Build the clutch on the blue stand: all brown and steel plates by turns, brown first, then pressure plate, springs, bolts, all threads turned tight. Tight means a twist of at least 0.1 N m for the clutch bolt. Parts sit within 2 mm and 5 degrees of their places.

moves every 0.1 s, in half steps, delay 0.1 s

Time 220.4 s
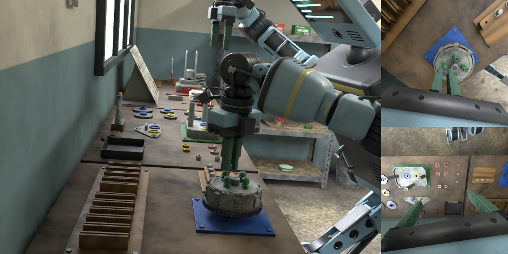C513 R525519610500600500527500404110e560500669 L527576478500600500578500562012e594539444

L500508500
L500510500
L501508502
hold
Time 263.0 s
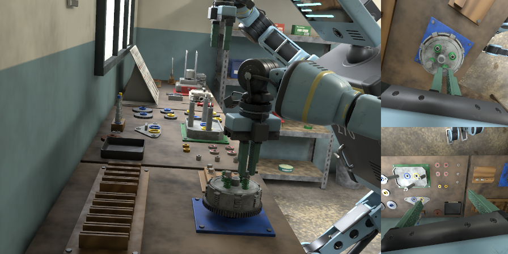C513 R525519610500600500527500404110e560499670 L536579479500600500595500532012e601537438

L500500500498588501500e500500500
L500502500499610503500
L500502500499614503500
L500500500499614503500e500500500
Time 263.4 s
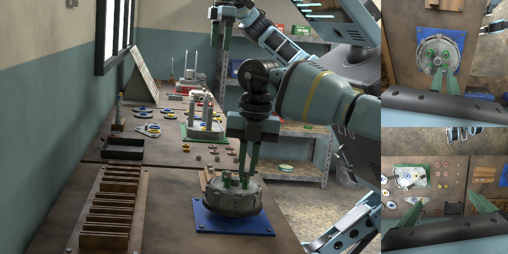C513 R525519610500600500527500404110e560499670 L536579479500600500598500480012e601537438

L500500500499612503500
L500500500499612503500
L500500500499614503500e500498500
L500500500499614503500
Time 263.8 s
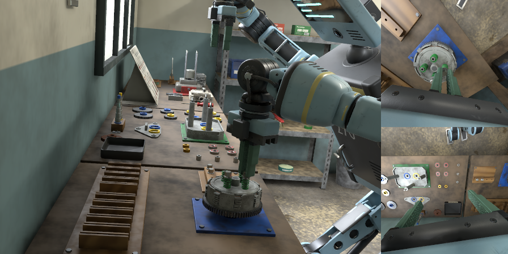C513 R525519610500600500527500404110e560499670 L536579479500600501560500420012e600538438

L500500500499614503500
L500500500499614503500
L500500500499614503500e500496500
L500500500499614503500
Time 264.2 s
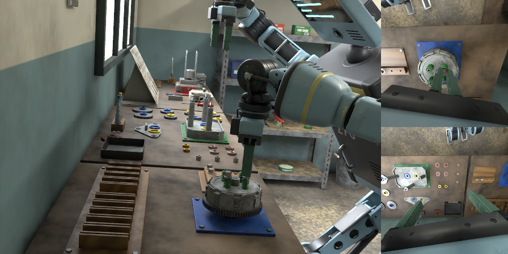C513 R525519610500600500527500404110e560499670 L536579479501600500470501405012e600538438

L500500500499614503500
L500500500499614503500
L500500500499612503500e500496500
L500500500499612503500
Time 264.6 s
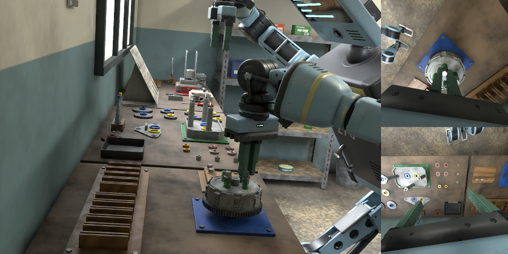C513 R525519610500600500527500404110e560499670 L536579479501600501409501459012e600539438

L500500500499614503500
L500500500497614503500
L500500500499606503500e500498500
L500500500499568503500
